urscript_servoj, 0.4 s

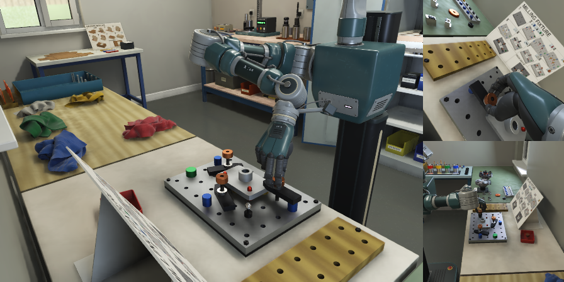R joints 104 23 -105 126 56 -71 90, 430 80 64, 1 0 -100, 92 38 1, 24, tips 15 27 124, 24 66 125, 6 66 125, -10 43 56, -22 42 51. Torso joints 595. Base. Camera 965 539 484, -54 -74 -41, -80 60 -4
servoj([1.8162, 0.3952, -1.8399, 2.1942, 0.9750, -1.2399, 1.5736])
rq_move(192)
set_thumb([0.015, 0.027, 0.124])
set_index([0.024, 0.066, 0.125])
set_middle([0.006, 0.066, 0.125])
set_ring([-0.010, 0.043, 0.056])
set_little([-0.022, 0.042, 0.051])
set_torso([0.595])
set_base([0.000, 0.000, 0.0000])

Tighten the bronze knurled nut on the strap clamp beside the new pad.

servoj([1.7846, 0.1195, -1.7828, 2.0037, 1.2197, -1.7792, 2.3474])
rq_move(232)
set_thumb([0.018, 0.054, 0.115])
set_index([0.022, 0.053, 0.121])
set_middle([0.005, 0.053, 0.120])
set_little([-0.021, 0.042, 0.051])
set_base([0.000, 0.000, -0.0002])
